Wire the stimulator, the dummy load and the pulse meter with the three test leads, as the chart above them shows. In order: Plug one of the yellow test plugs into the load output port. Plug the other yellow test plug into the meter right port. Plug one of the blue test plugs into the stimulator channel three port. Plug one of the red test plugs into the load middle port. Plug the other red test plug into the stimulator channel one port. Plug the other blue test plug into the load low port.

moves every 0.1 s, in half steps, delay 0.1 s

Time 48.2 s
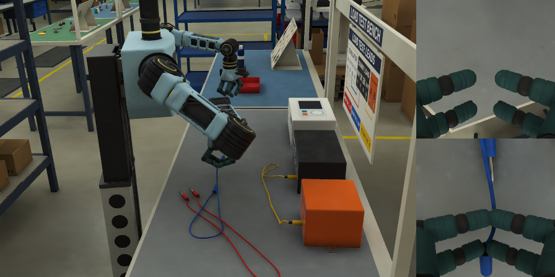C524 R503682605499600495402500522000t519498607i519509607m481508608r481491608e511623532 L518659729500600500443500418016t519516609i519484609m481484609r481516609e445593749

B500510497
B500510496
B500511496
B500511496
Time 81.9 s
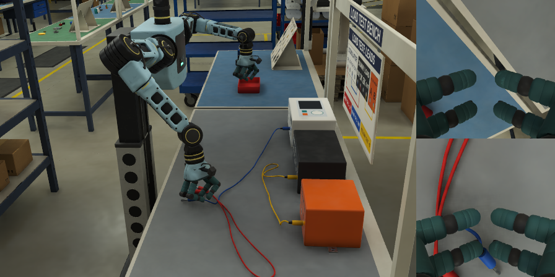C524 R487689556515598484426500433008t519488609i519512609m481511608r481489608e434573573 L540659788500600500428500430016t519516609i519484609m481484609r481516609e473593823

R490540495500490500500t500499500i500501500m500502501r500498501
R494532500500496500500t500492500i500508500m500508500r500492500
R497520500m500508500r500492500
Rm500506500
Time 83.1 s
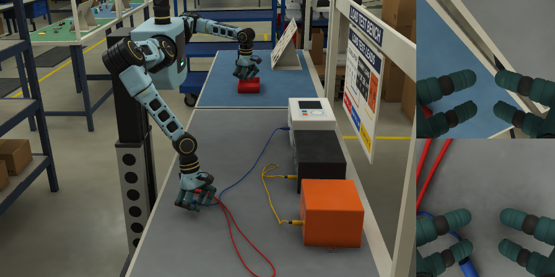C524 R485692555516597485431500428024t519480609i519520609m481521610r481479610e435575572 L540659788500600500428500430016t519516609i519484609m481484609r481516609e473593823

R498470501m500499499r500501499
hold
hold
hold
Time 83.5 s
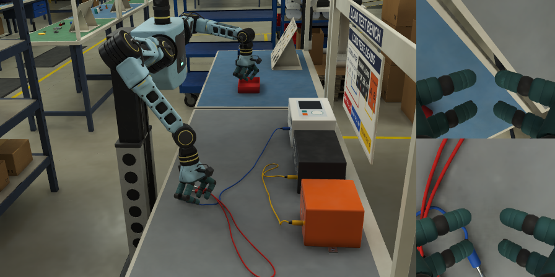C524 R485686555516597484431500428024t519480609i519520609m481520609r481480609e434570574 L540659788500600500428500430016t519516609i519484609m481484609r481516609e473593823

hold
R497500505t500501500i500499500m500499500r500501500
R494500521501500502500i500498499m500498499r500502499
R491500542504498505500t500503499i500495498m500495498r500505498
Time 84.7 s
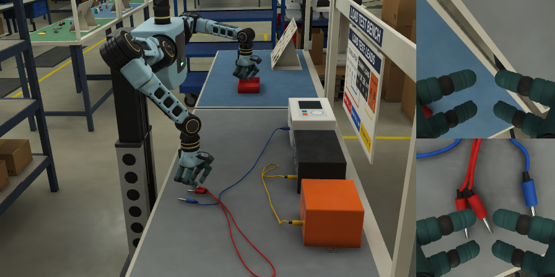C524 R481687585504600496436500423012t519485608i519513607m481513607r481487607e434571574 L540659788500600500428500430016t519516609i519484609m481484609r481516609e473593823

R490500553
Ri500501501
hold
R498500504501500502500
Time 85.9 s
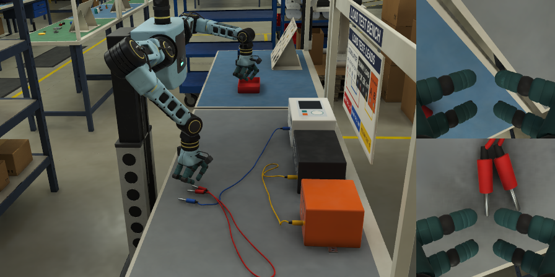C524 R478691595497600503438500422014t519485609i519515609m481515609r481485609e437575572 L540659788500600500428500430016t519516609i519484609m481484609r481516609e473593823

R493532504t500505500i500495500m500495500r500505500
R496522501
Rt500505500i500495500m500495500r500505500
Rt500505500i500495500m500495500r500505500
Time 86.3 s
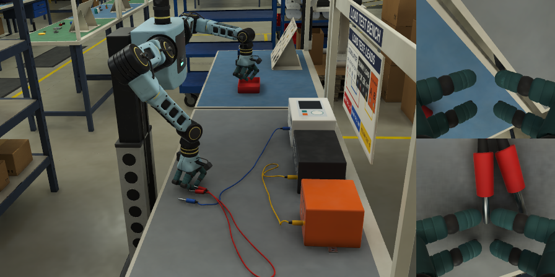C524 R476696595496600503438500421005t519490609i519511609m481511609r481489609e439580571 L540659788500600500428500430016t519516609i519484609m481484609r481516609e473593823

R498502501t500503500i500495500m500495500r500505500
Rt500499500i500501500m500495500r500505500
Rt500501499i500498499m500499499r500501499
Rt500504497i500495496m500496496r500504496
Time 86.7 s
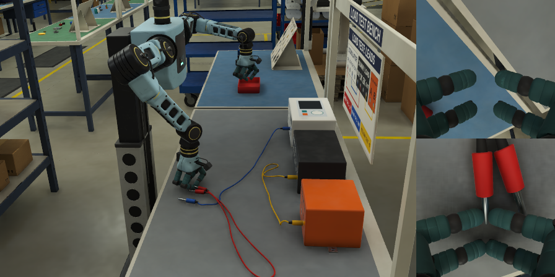C524 R476696595496600503438500421003t519491609i519510609m481507609r481493609e439580571 L540659788500600500428500430016t519516609i519484609m481484609r481516609e473593823

Rt500506496i500491494m500493493r500507493
Rt500506496i500491494
R498500501500502500500m500493495r500507495
R501500510500512500500i500491495
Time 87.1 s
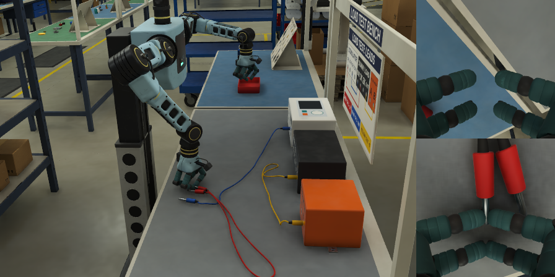C524 R476696595496600503438500421000t519493608i519509608m481506607r481494607e440580570 L540659788500600500428500430016t519516609i519484609m481484609r481516609e473593823

R503498519500522500500
R505498530502534499500
R506496537502542499500
R508498540501550502500
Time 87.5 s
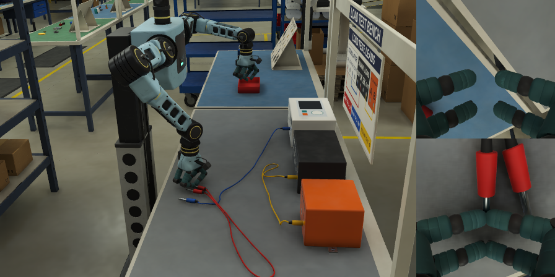C524 R477696599497600504427500431000t519494607i519507608m481505607r481494607e440581570 L540659788500600500428500430016t519516609i519484609m481484609r481516609e473593823

R512498542501554502500
R521498540500558500500
R528498539500560500500
R537498534500562500500
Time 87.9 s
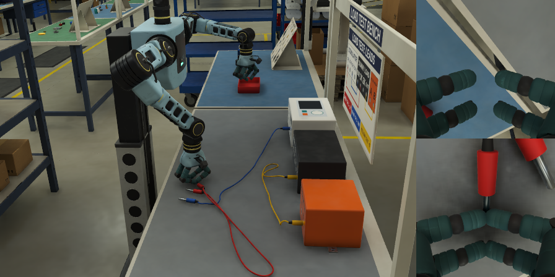C524 R480696605498600505410500456000t519494607i519507608m481505607r481494607e441584570 L540659788500600500428500430016t519516609i519484609m481484609r481516609e473593823

R543500532500564500500
R549500529500564500500
R550500528500564500500
R550500528500562500500
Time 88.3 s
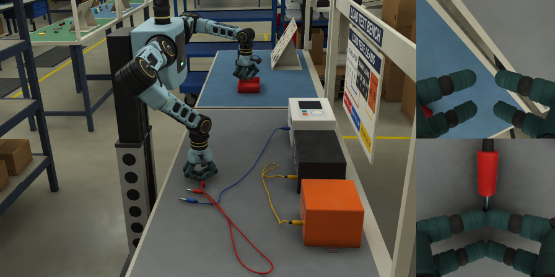C524 R486696609499600505401500484000t519494607i519507608m481505607r481494607e444589569 L540659788500600500428500430016t519516609i519484609m481484609r481516609e473593823

R552500530500562500500
R550500531502562499500
R550502531500562500500
R545502528499556498500
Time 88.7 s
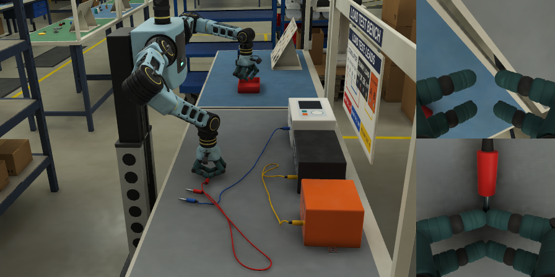C524 R494696614501600505402500518000t519494607i519507608m481505607r481494607e448595569 L540659788500600500428500430016t519516609i519484609m481484609r481516609e473593823

R538502523499546498500t500503499i500494496m500495497r500505497
R524500516502530499500t500501500i500498499m500498499r500502499
Rt500499500i500501500m500501500r500499500
Rt500497499i500504500m500503499r500497499
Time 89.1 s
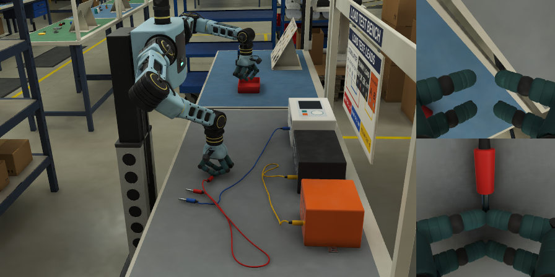C524 R500696617502600505409500541000t519493608i519507608m481506608r481494608e452600570 L540659788500600500428500430016t519516609i519484609m481484609r481516609e473593823

Rt500495499i500506500m500505499r500495499
Rt500492501i500509501m500508501r500492501
Ri500506501
Rt500496502
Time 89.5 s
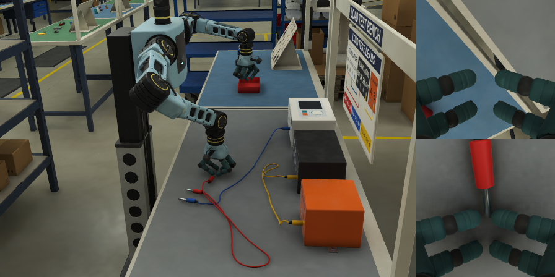C524 R501696617502600505409500542013t519486608i519515609m481513608r481487608e453600570 L540659788500600500428500430016t519516609i519484609m481484609r481516609e473593823

R497498500m500503501
R497484500
R497470497497500500500
R491458484496500501500
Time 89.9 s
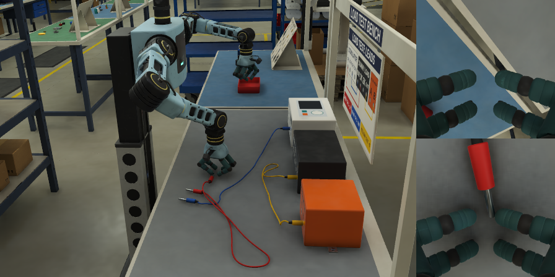C524 R501695617502600505409500542015t519484609i519516609m481516609r481485609e452600570 L540659788500600500428500430016t519516609i519484609m481484609r481516609e473593823

R483454467493500504500r500499500
R473462447491500505500
R466474429487500506500
R461486417485500507500
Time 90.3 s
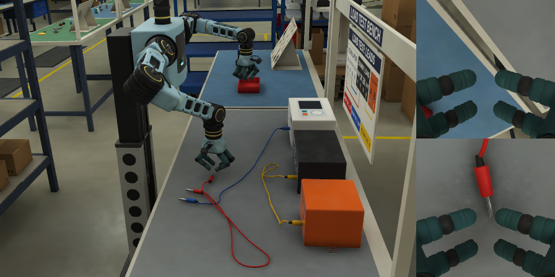C524 R498688612501600502409500542015t519484609i519516609m481516609r481484609e449594569 L540659788500600500428500430016t519516609i519484609m481484609r481516609e473593823

R460490416484500509500
R464492423485500507500
R469494439487500506500e474476504
R479496460
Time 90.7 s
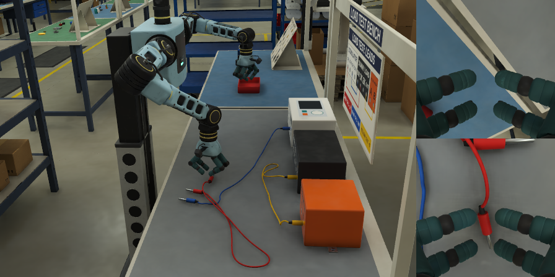C524 R493687600497600494409500542015t519484609i519516609m481516609r481484609e443587569 L540659788500600500428500430016t519516609i519484609m481484609r481516609e473593823

hold
hold
hold
hold
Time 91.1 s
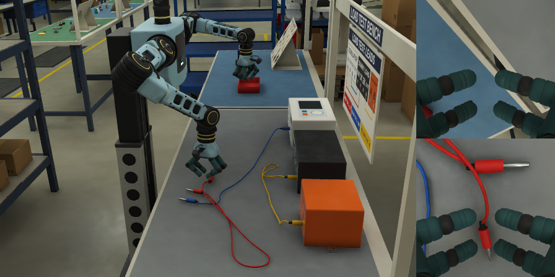C524 R491686596496599491409500542015t519484609i519516609m481516609r481484609e441585570 L540659788500600500428500430016t519516609i519484609m481484609r481516609e473593823

hold
R500514494500486500500
R505530490500474500500
R505544488500468500500
R507546489500468500500
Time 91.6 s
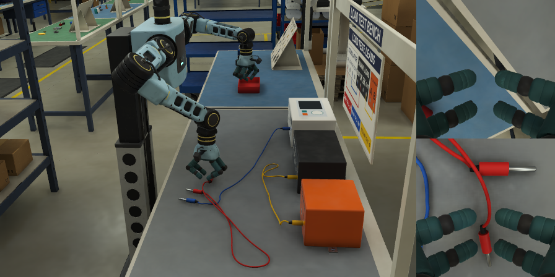C524 R491689595496599491406500535015t519484609i519516609m481516609r481484609e442586570 L540659788500600500428500430016t519516609i519484609m481484609r481516609e473593823

R503542492499478498500
R502534496
R499522498
hold
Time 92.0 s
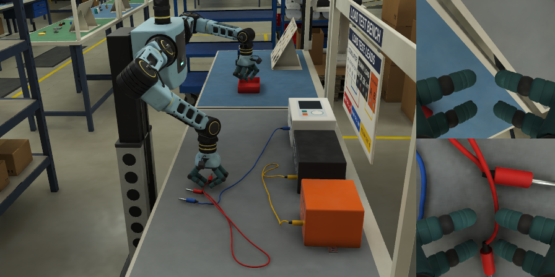C524 R492696594498599490403500524015t519484609i519516609m481516608r481484608e445590569 L540659788500600500428500430016t519516609i519484609m481484609r481516609e473593823

Rr500500501
Rt500505500i500495500m500496501r500504501
hold
Rt500505500m500496501r500504501
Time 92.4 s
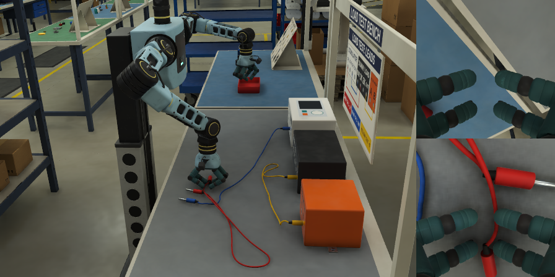C524 R492696594498599490403501523009t519488609i519513609m481514608r481486608e445590569 L540659788500600500428500430016t519516609i519484609m481484609r481516609e473593823

Rt500505500i500495500m500496501r500504501
Rt500505500i500495500m500496501r500504501
Rt500505500i500495500m500496501r500504501
Rt500505500i500495500m500501501r500499501
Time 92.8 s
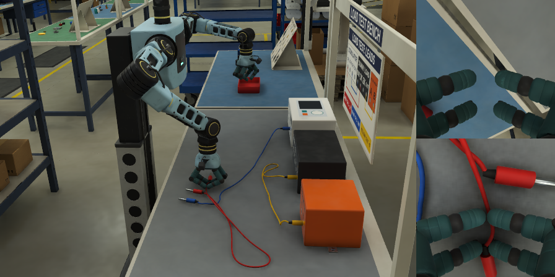C524 R492696594498599490403501523000t519493609i519509609m481510608r481489608e445590569 L540659788500600500428500430016t519516609i519484609m481484609r481516609e473593823

Rt500505500i500495500
Rt500505500i500495500
Ri500494499
Rt500504498
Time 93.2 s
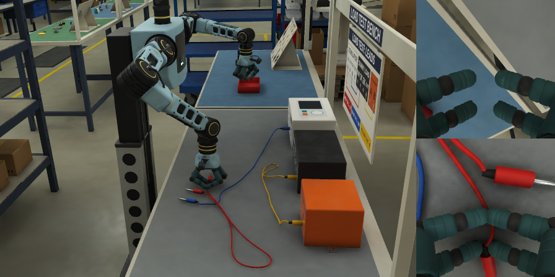C524 R492696594498599490403501524000t519496612i519507611m481511608r481489608e445590569 L540659789500600500428500430016t519516609i519484609m481484609r481516609e473593823

Ri500494499
hold
R499502498t500504497i500496497m500499500r500501500
R499494498t500506494i500493494m500495497r500505497
R500482500t500508492i500489491m500492494r500508494
R508458503503500500500t500508493m500492494r500508494
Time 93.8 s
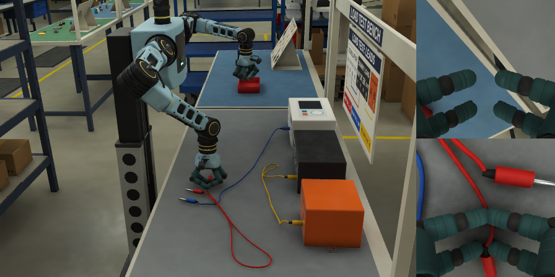C524 R492695594498599490403500524000t519497610i519507610m481509608r481490607e445590569 L540659788500600500428500430016t519516609i519484609m481484609r481516609e473593823

R516438507507500499500r500507495
R523428509509500498500
R522432510509500498500
R518452509
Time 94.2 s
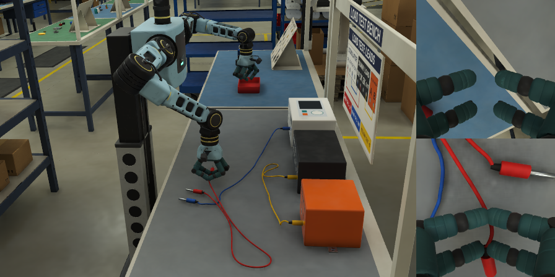C524 R495686595499600493403500524000t519497610i519507610m481509607r481491607e442585570 L540659788500600500428500430016t519516609i519484609m481484609r481516609e473593823

hold
hold
hold
hold
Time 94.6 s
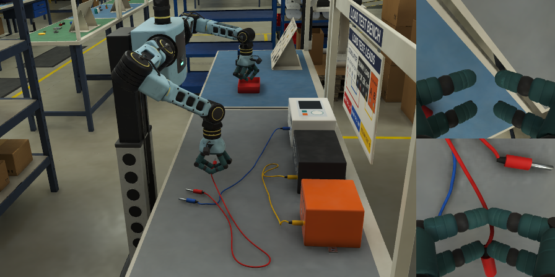C524 R497682595499600494403500524000t519497610i519507610m481509607r481491607e441584570 L540659788500600500428500430016t519516609i519484609m481484609r481516609e473593823

R497498500
R501498502500502500500
R514496507502516499500
R531494515502536499500
R556492529502566499500
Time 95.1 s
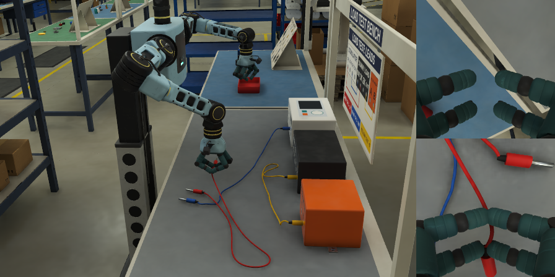C524 R499682596499600495405500530000t519497610i519507610m481509607r481491607e442586570 L540659788500600500428500430016t519516609i519484609m481484609r481516609e473593823

R580488542503592500500
R598486553503610497500
R609486560503620497500
R613492564502624496500
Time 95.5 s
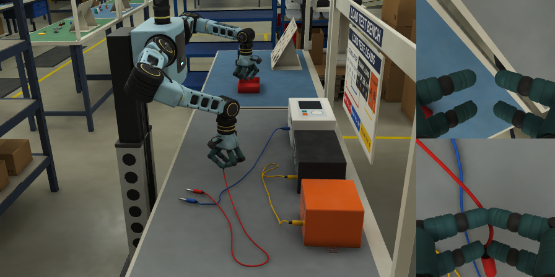C524 R510680602497600497427500568000t519497610i519507610m481509607r481491607e449593569 L540659788500600500428500430016t519516609i519484609m481484609r481516609e473593823

R614500566502626496500e602574524
R611518566500624494500e605570534
R606532562500620494500
R588540551500600494500
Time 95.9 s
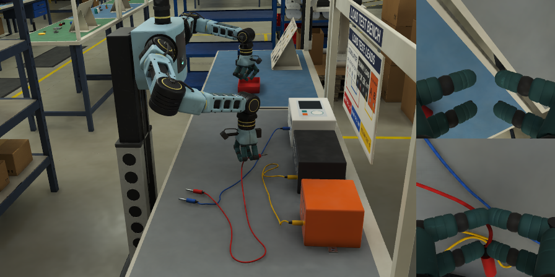C524 R528681612498600500485500599000t519497610i519507610m481509607r481491607e465605572 L540659788500600500428500430016t519516609i519484609m481484609r481516609e473593823

R567538538499578496500
R538526523499548496500
R518514511500526497500
hold
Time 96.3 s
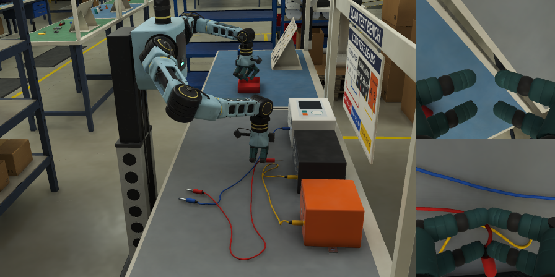C524 R539687618499600500526500596000t519497610i519507610m481509607r481491607e476613578 L540659788500600500428500430016t519516609i519484609m481484609r481516609e473593823

hold
hold
hold
R510502502
R524504506
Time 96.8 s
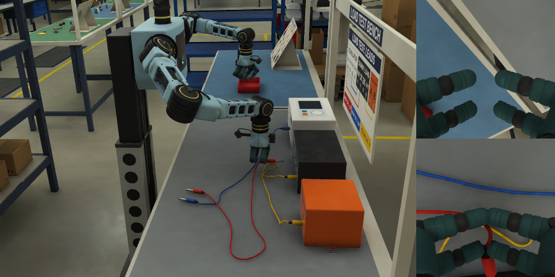C524 R539687618500600500528500596000t519497610i519507610m481509607r481491607e476613578 L540659788500600500428500430016t519516609i519484609m481484609r481516609e473593823

R535506510500498500500
R539506512
R536504509
R531502505
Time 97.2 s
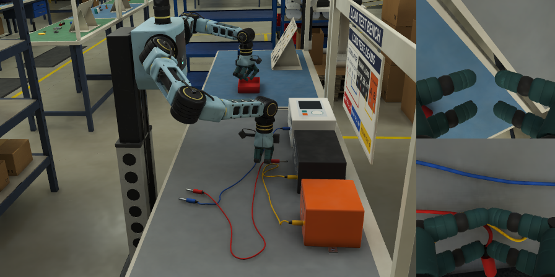C524 R543688619499600501527500596000t519497610i519507610m481509607r481491607e480615581 L540659788500600500428500430016t519516609i519484609m481484609r481516609e473593823

R525500502
R523500499
R521500497
R523500496
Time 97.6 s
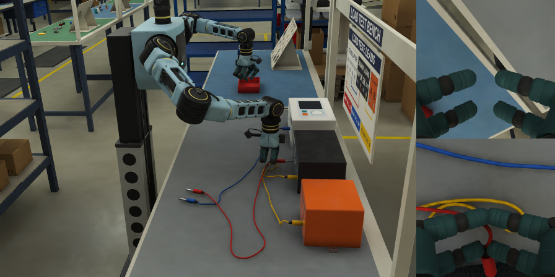C524 R549688620499600501527500596000t519497610i519507610m481509607r481491607e484616583 L540659788500600500428500430016t519516609i519484609m481484609r481516609e473593823

R526498496
R527498498
R529498497
R533498496
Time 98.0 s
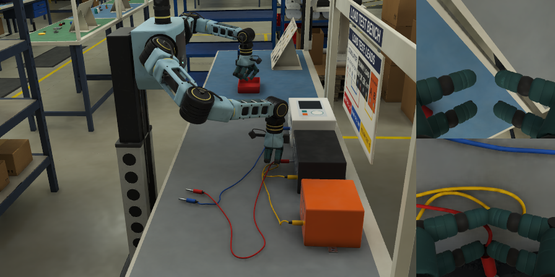C524 R552688620499600501527500596000t519497610i519507610m481509607r481491607e487617585 L540659788500600500428500430016t519516609i519484609m481484609r481516609e473593823

R533498496
R533498493
R529498494
hold
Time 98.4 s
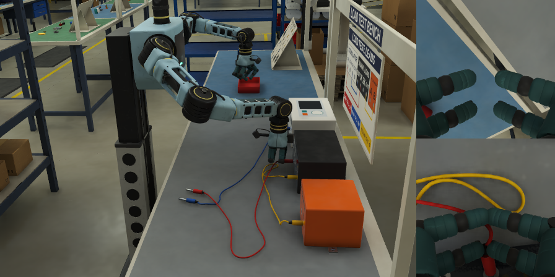C524 R555688619499600500527500596000t519497610i519507610m481508607r481491607e489617587 L539659788500600500428500430016t519516609i519484609m481484609r481516609e473593823

hold
hold
hold
hold
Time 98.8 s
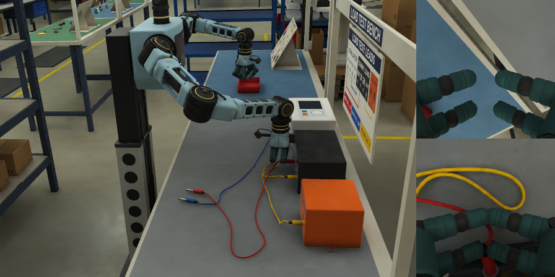C524 R556688619500600500527500596000t519497610i519507610m481508607r481491607e489617588 L539659789500600500428500430016t519516609i519484609m481484609r481516609e473593823

R502500499
R492500499
R490500501
R492498499
hold
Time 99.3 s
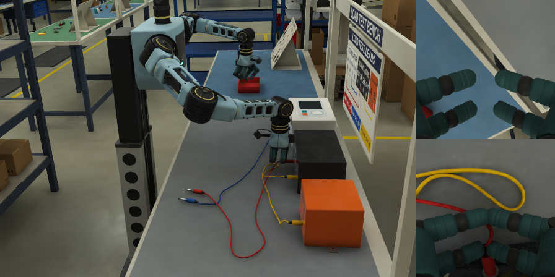C524 R556688619500600500527500596000t519497610i519507610m481508607r481491607e489617587 L540659788500600500428500430016t519516609i519484609m481484609r481516609e473593823

hold
hold
hold
R494500500m500494496r500506496 L492502481500496500500
R494498500t500503496i500493494m500497498r500503498 L485504458500490500500
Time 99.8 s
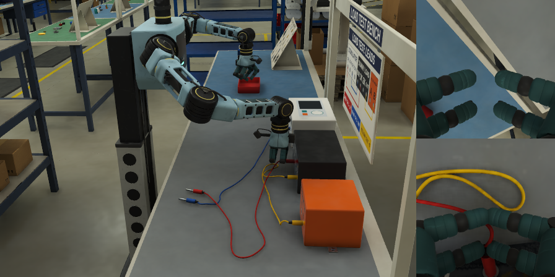C524 R556688619500600500527500596000t519497610i519507610m481508607r481491607e488617587 L540659788500600500428500430016t519516609i519484609m481484609r481516609e473593823

R492488499t500494498i500502497m500503500r500497500 L473510423500482500500
R489476499t500490499i500508499m500507502r500493502 L464514394500476500500
R477458501t500489500i500509500m500507502r500493502 L458516370500470500500
R469444500t500493501i500506501r500496502 L453518359500468500500
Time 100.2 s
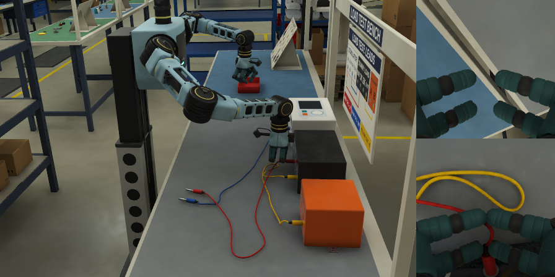C524 R555687619499600500527500596002t519491608i519509608m481511608r481489607e488617586 L538661779500600500434500425016t519516609i519484609m481484609r481516609e476592823

R466442485t500494500i500506500m500505500r500495501 L453520353499466498500
R465444462t500494500i500506500m500505500r500495500 L452522352497466500500e614478455
R462436427t500492500i500509500m500508500r500491500 L451522350497464500500e628478438
R454424400t500495500i500506500m500505500r500495500 L449520351497464500500e634480423
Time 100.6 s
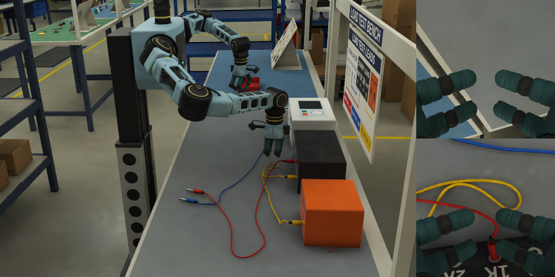C524 R551679618500600500527500596020t519482609i519518609m481518609r481482609e484613582 L531664757500600501448501415016t519516609i519484609m481484609r481516609e490589819

R446414381500500500500t500493503i500508503m500508503r500492503 L449520351497464500500
R445410376t500496502i500504502m500504502r500496502 L448520350497466500500
R450422393t500494505i500506505m500507505r500493505 L448520350497466500500
R461440417t500496503 L448520350497466500500
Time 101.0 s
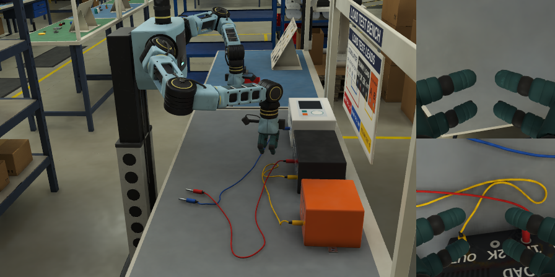C524 R543665599501600500527499596037t519473611i519526611m481526611r481474611e469602572 L523668732500600501467501406016t519516609i519484609m481484609r481516609e516587800

R476462450 L449522351497464500500e596524350
R486480475498500501500 L449522351497464500500e578530342
L450520356497466500500
L453518361497468500500
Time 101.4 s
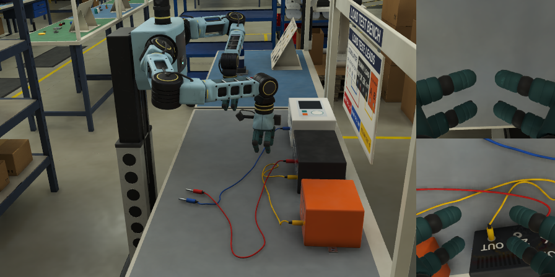C524 R539659591500600500527500596044t519470614i519530614m481530614r481470614e465599571 L517671712500600501483501401016t519516609i519484609m481484609r481516609e528590782

L459514385497474500500
L467510412497480500500
L479506447496486498500
L488504474
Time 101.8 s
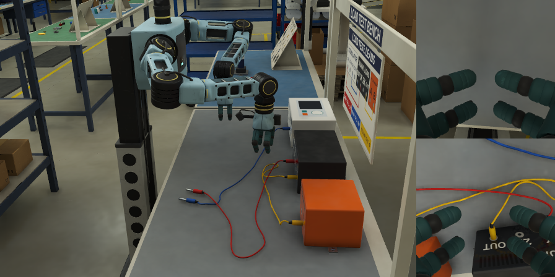C524 R539659590500600500527500596044t519470614i519530614m481530615r481470614e465599571 L510673693500600501498501400016t519516609i519484609m481484609r481516609e533596762

hold
hold
hold
R498498501
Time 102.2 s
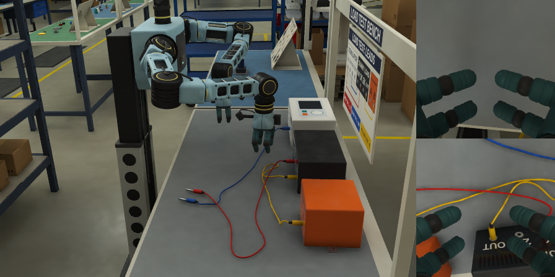C524 R539659590500600500527500596044t519470614i519530614m481530615r481470614e465599571 L509674689500600500502500400016t519516609i519484609m481484609r481516609e533597758

hold
hold
L498500504
R498496504 L498500507
hold
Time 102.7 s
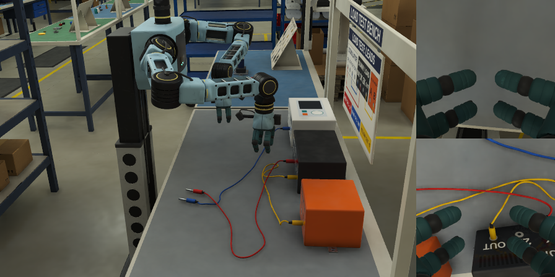C524 R539659590500600500527500596044t519470614i519530614m481530615r481470614e465599571 L509674689500600500501500400016t519516609i519484609m481484609r481516609e533597758

hold
hold
hold
B500498499
B501493497
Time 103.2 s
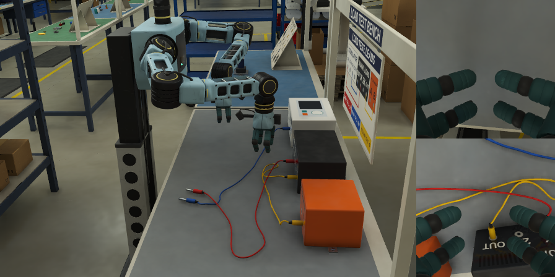C524 R539659590500600500527500596044t519470614i519530614m481530615r481470614e465599571 L509674689500600500501500400016t519516609i519484609m481484609r481516609e533597759

B502485494
B503476490
B504468486
B505460483
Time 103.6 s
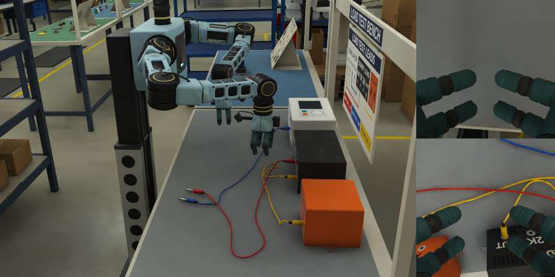C524 R537658582500600499529501596044t519470614i519530614m481530615r481470614e463599565 L509674682500600499499499400016t519516609i519484609m481484609r481516609e534597752

B506454480
B507448477
B507444475
B507440474
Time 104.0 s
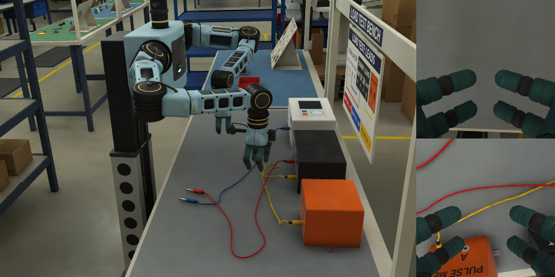C524 R528659551500600500536500593044t519470614i519530614m481530615r481470614e452599539 L508674653500600500492500400016t519516609i519484609m481484609r481516609e538597719

B507438474
B507437473
B507438473
B507440474
